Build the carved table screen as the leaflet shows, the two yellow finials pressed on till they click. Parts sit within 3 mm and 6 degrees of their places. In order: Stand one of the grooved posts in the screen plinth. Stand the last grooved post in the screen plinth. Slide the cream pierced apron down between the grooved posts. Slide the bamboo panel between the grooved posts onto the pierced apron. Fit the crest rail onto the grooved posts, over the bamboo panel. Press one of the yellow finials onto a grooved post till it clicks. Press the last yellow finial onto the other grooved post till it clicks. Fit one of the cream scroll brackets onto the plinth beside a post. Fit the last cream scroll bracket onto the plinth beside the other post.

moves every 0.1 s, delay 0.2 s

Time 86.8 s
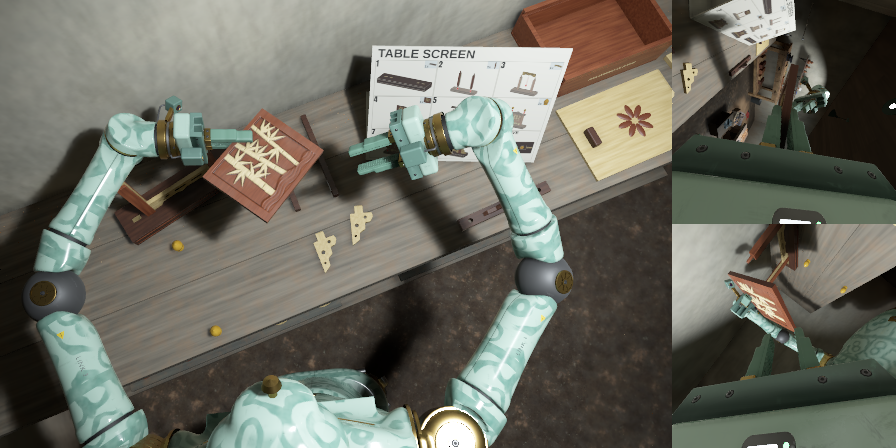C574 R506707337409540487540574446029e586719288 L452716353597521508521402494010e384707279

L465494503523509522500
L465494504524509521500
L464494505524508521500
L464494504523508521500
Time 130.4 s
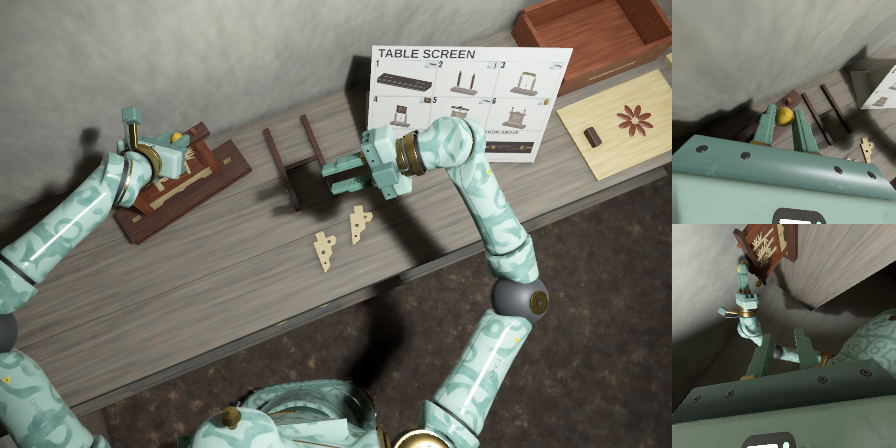C574 R494707328409540487540574446029e575719279 L417734361517571568597499476024e373684262

L510502517
L510502517501499499500
L507504512
L504505507501500500500
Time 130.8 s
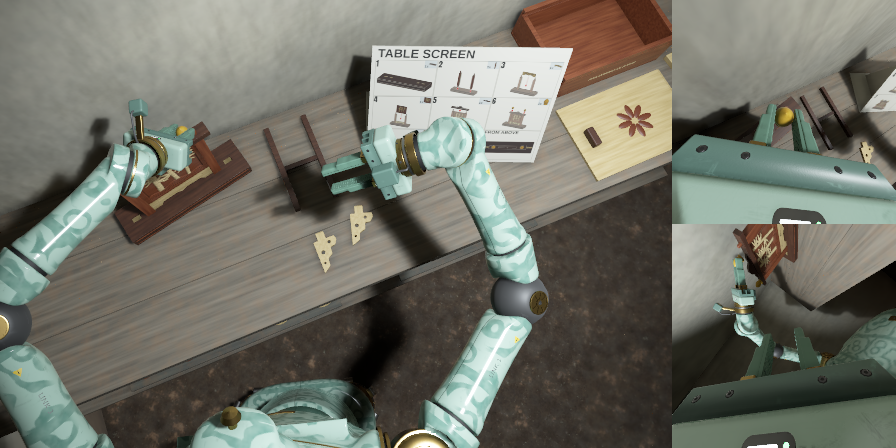C574 R494707328409540487540574446029e575719279 L420735367517571568597499476024e379687267

hold
hold
hold
hold
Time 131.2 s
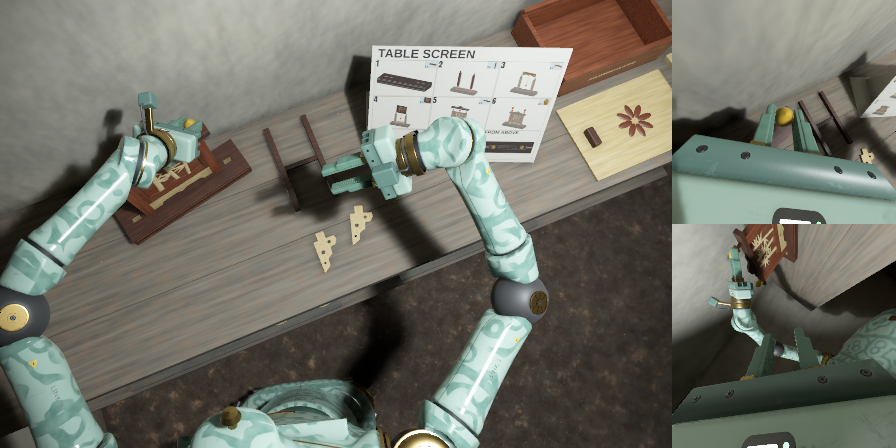C574 R494707328409540487540574446029e575719279 L422736370517571569597499477024e381689269

hold
L500502499
L500504499
L500504500
L500504500
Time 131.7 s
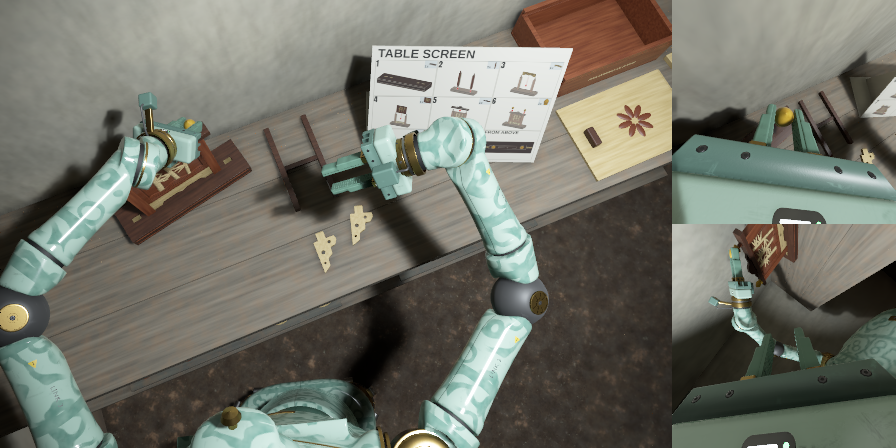C574 R494707328409540487540574446029e575719279 L422737370517571569597499477024e381689269

L500504499
L500504499
L500505499
L500505499
